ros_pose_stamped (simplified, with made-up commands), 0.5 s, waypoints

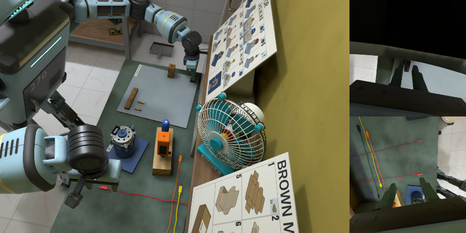R 529 -347 293, 0 -1 -100, -97 -24 0, 58. L 621 399 57, 19 2 -98, 9 -100 0, 22. Base. Camera 728 -528 943, -11 58 -81, 95 30 9
right_pose: {position: {x: 0.5285, y: -0.3473, z: 0.2928}, orientation: {x: 0.787, y: -0.616, z: 0.004, w: 0.001}}
right_gripper: {position: 0.0576}
left_pose: {position: {x: 0.6210, y: 0.3994, z: 0.0565}, orientation: {x: -0.994, y: -0.045, z: -0.098, w: 0.007}}
left_gripper: {position: 0.0222}
base: {forward: 0.0000, left: 0.0000, turn_left: 0.000}

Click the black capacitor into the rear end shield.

right_pose: {position: {x: 0.5295, y: -0.3473, z: 0.2899}, orientation: {x: 0.787, y: -0.617, z: 0.003, w: 0.003}}
left_pose: {position: {x: 0.6208, y: 0.4001, z: 0.0491}, orientation: {x: -0.994, y: -0.045, z: -0.097, w: 0.007}}
